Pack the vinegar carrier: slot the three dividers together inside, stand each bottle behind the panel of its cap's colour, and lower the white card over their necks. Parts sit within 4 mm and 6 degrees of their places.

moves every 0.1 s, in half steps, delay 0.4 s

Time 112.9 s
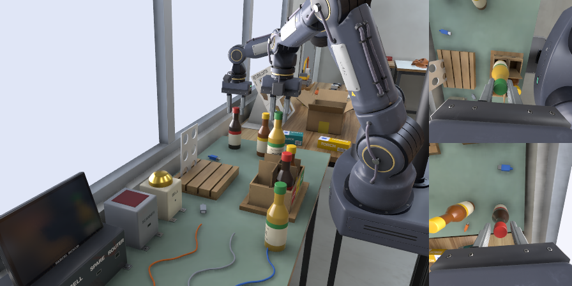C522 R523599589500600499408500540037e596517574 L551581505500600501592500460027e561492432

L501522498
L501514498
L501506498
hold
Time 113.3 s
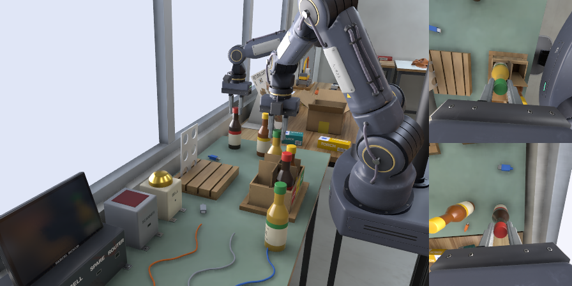C522 R523600589500600499408500540027e596517574 L551595504500600501592500460027e557495437

hold
L501500498500500500517
hold
hold
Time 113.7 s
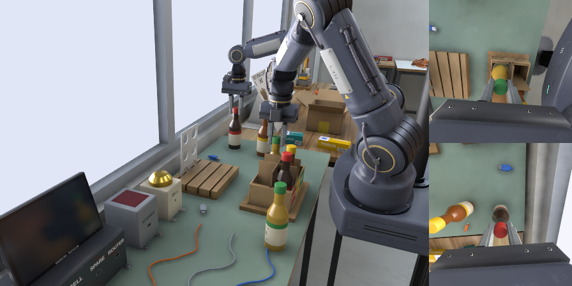C522 R523600589500600499408500540027e596517574 L551599505500600501592500460027e555496439

hold
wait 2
R501488498 L502488500
R501470496 L502472500
R504444483 L503454495
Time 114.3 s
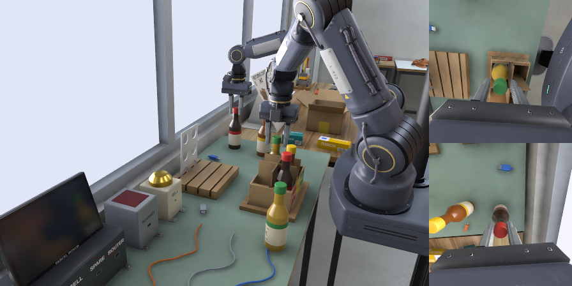C522 R523600589500600499408500540027e596517574 L551599504500600501592500460044e555496439

R508424459 L501442487
R509420432 L497444464
R512430410 L493452432
R516448399 L488468404
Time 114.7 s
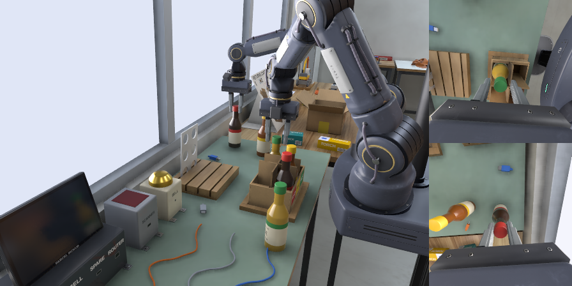C522 R523596589500600499408501540027e597516573 L551595505500600501592500460044e556496438

R515458397 L487482394
R515464395 L489490391498500500500
R516470395e510478475 L489494391
R516472395 L487496392
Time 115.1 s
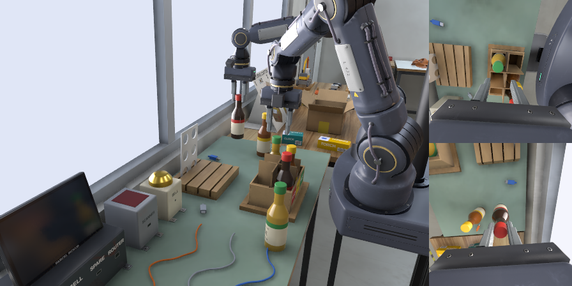C522 R525582574500600500408500540027e601508568 L549585495500600501592500460044e562492428

R516470393 L486498390
R515470391 L488498389
R517470390 L488498388
R518472394 L489500391
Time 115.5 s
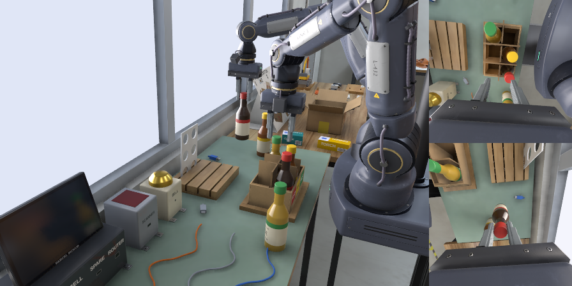C522 R528576553500600500408500540027e604502561 L547583473500600501592500460044e575489411

R516470395 L487500392
R518472392 L488508398
R518472392 L489518408
R516472395 L494528436
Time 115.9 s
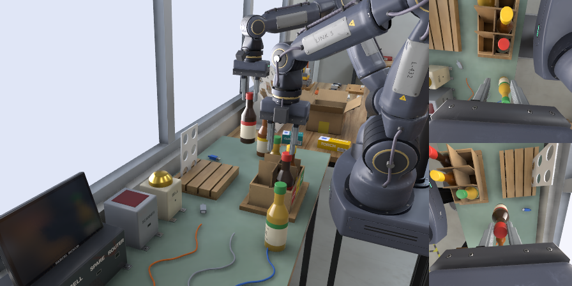C522 R531570531500600500408500540027e605498555 L544583450500600501592500460044e591488402

R516472395 L498530468
R518472392 L499522490
R516474395
R515484405 L502500501
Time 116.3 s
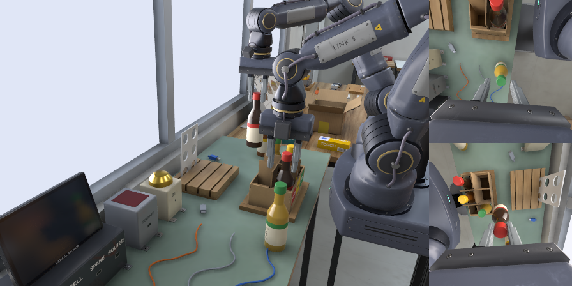C522 R534565509500600500408500540027e603496547 L541586430500600501592500460044e602488400

R515500420
R511516448
R506522474
R503520495
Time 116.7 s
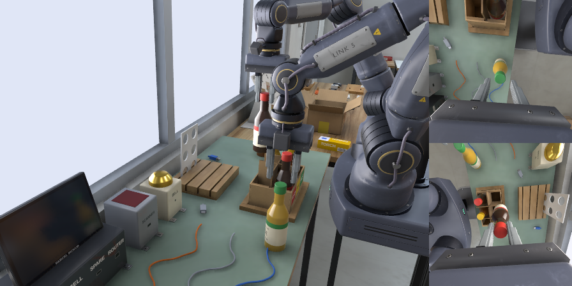C522 R537560487500600500408501540027e599495537 L541590428500600500592500460044e601488401

hold
hold
hold
hold
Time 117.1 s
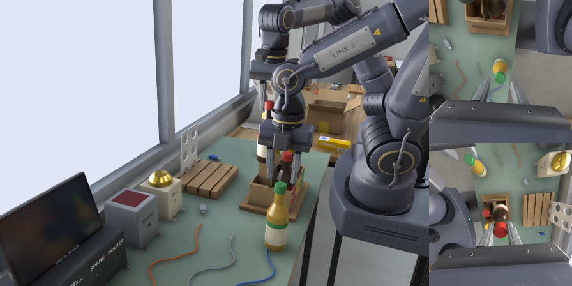C522 R539564477500600499408500540027e595496531 L541590428500600500592500460044e600488401

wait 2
R503496503 L503500503
R505498505
hold
L502498501
R502496501
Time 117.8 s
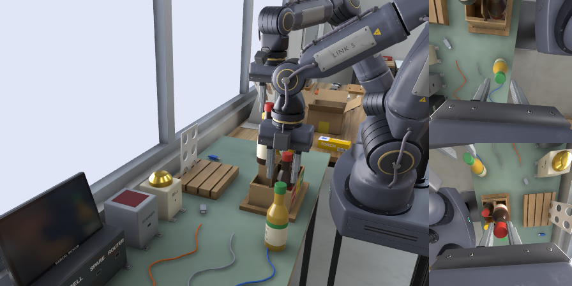C522 R539565477500600499408501540027e595496531 L541590428500600500592500460044e601488401

hold
R502504500 L502508501
R502516500 L503520503
R502526501 L503534503
R502534501 L502540501
R502544501500502500500 L504534501
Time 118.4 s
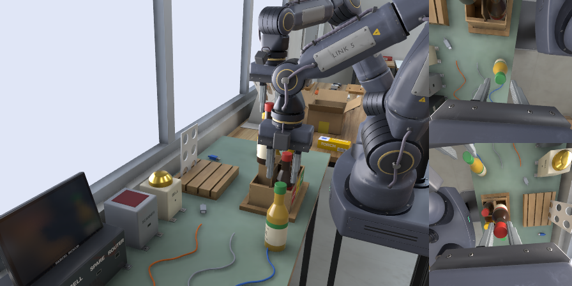C522 R539565478500600499408500540027e595496532 L541590428500600500592500460044e600488401

R502556501 L504524501498500500460
R504562501 L502512501499500502460
R504562501 L502504501500500502460
R504566501
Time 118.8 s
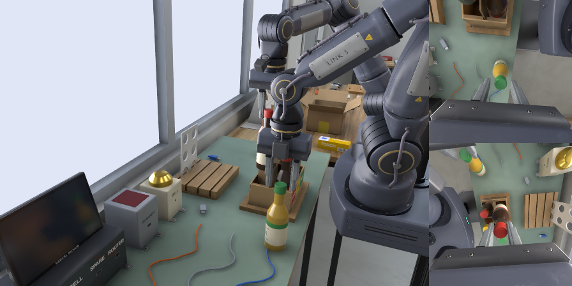C522 R539570478500600499408500540027e594497532 L540596429500600500592500460044e595488402

R502570501 L502498500500500500465
R502560501
R502542501
R504524501
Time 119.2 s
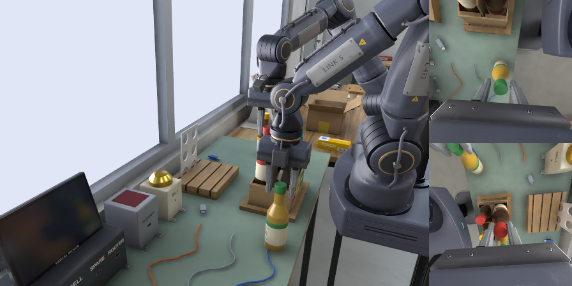C522 R539583478500600499409500541027e591499531 L541600429500600500592500460035e592488402

R502516501
hold
hold
hold
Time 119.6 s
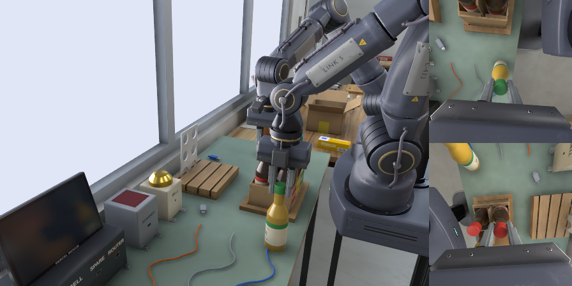C522 R539596478500600499409501541027e586502530 L541600429500600500592500460027e592488402

R502498501500500502517
hold
hold
hold
hold
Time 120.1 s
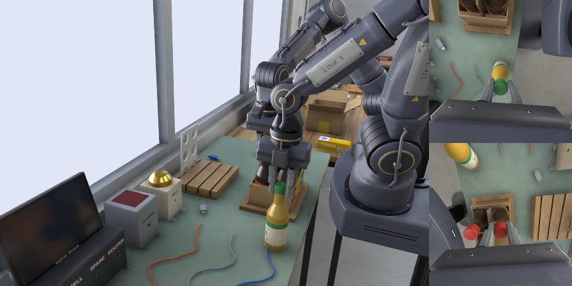C522 R539598478500600499409501541027e585503529 L541600429500600500592500460027e592488402

hold
R504490499 L502488501
R502472500e507496511 L502468501
R503452505 L503438505
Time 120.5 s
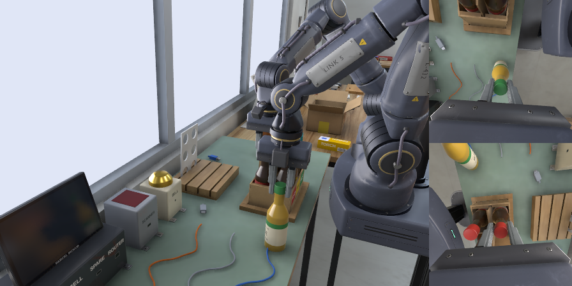C522 R539598478500600500409500541038e586503529 L541600429500600500592500460027e592488402

R504440517 L504406509
R509444537 L508390516
R512456571 L511386528
R515470599 L515390542
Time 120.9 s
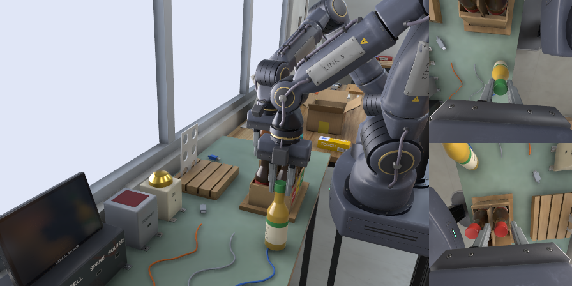C522 R539596477500600500409500540044e586503530 L541597429500600500592500460027e594488402

R517480613 L519398557
R517490615 L524410570
R518494617 L530420583
R520498617 L534434592
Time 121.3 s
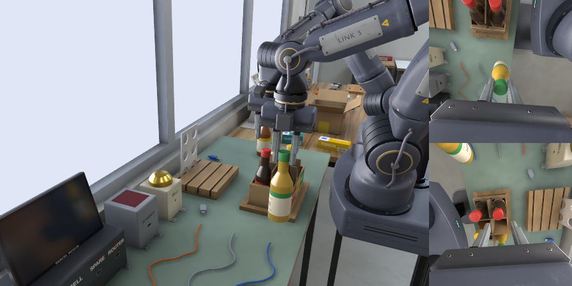C522 R540586485499600500409500541044e593499536 L542577432500600500592500460027e607489399

R519498615 L535448598
R519498613 L536458602
R516498611 L537462604
R517500613 L537462606
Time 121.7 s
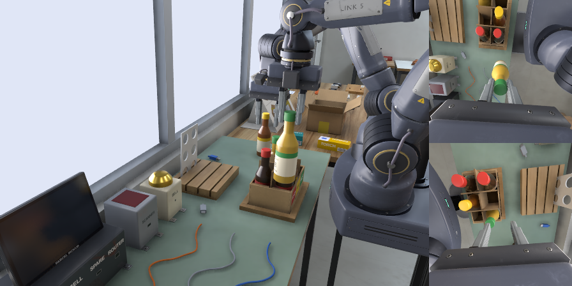C522 R543583508499600499409500541044e604495548 L546559445500600500592500460027e607490397

R517500615 L537462606
R517498613 L536468602
R518498611 L535478598502500500500
R517504607502500500500 L531504589
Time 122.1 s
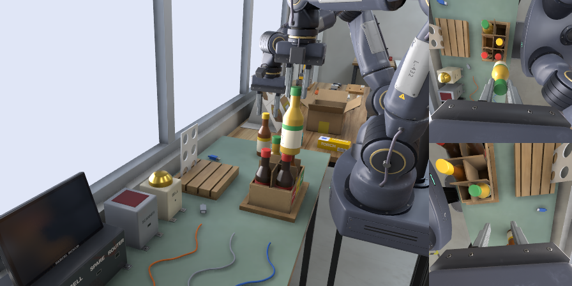C522 R546583532499600499409500541044e615494556 L553549466500600499592500460027e595489400

R515516599 L527542574
R511526576 L519574549e454510545
R508532539 L511590526e464510530
R503526512 L504582507
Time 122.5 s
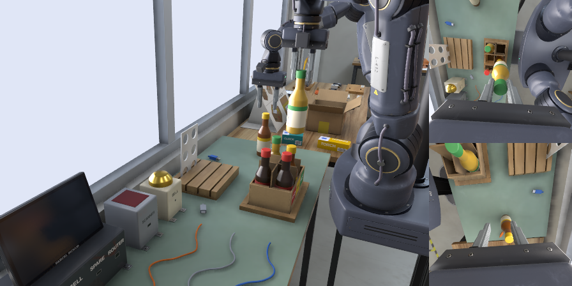C522 R549583555500600499409500541044e622495561 L560543487499600500592500460027e578488411

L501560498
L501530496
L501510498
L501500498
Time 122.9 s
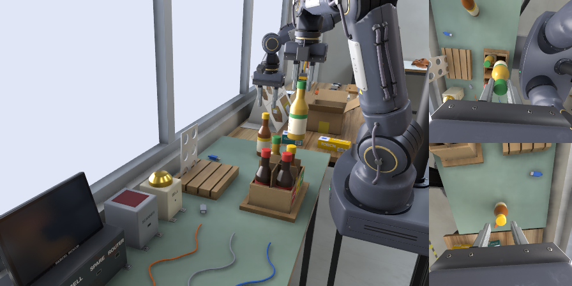C522 R551588571500600500409500540044e622497564 L564556499500600500592500460027e568490421

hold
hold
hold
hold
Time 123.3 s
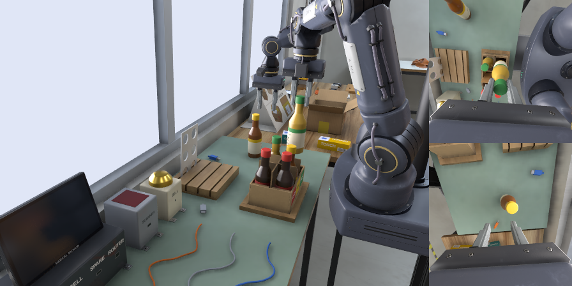C522 R551589572500600500409500540044e622497565 L564565499500600500592500460027e566490422

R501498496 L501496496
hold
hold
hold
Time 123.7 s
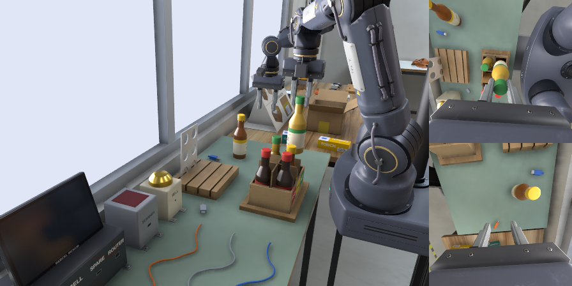C522 R551589571500600500409500540044e622497565 L564565499500600500592500460027e566490422

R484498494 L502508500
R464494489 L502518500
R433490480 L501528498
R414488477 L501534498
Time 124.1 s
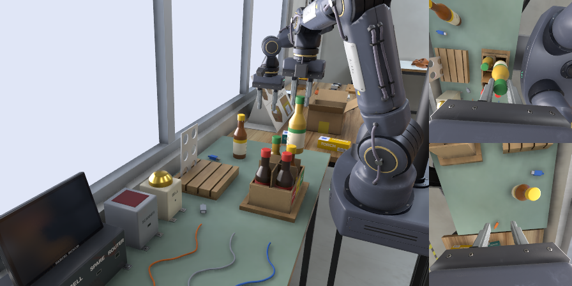C522 R551589571500600500409500540044e622497565 L564565499500600500592500460027e567490422

R411494475 L501548498
R424500478 L501558498
R451506486 L503562497
R475510492 L503564497
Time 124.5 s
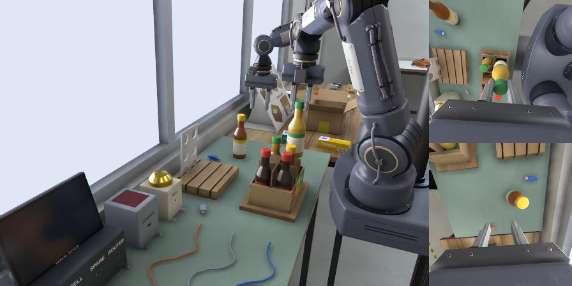C522 R541588569500600500409500540044e616499565 L564570499500600500592500460027e566491423

R493508498 L504568499
L502568500
L501560498
L501538498
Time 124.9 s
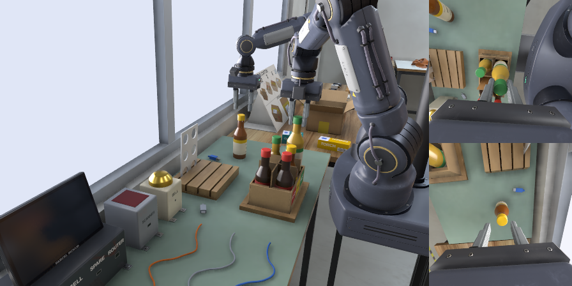C522 R528589565500600500409500541044e603505565 L564582499500600500592500460027e562492426

L501522498
L502516500
hold
R501500498 L501500498
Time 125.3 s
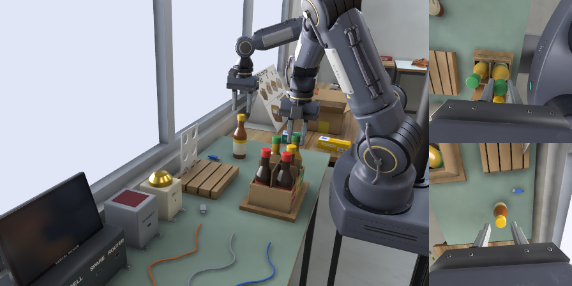C522 R527590565500600500409500540044e601506565 L564596499500600500592500460027e557495433

hold
hold
R502508500 L501500498500500500517
R502522500
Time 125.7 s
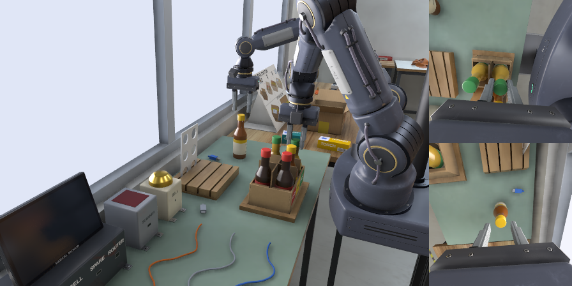C522 R527590565500600500409500540044e602505565 L564599499500600500592500460027e556496435

R502536500
R500540498 L502500500
R500534498
R501522498500500500460 L502496500
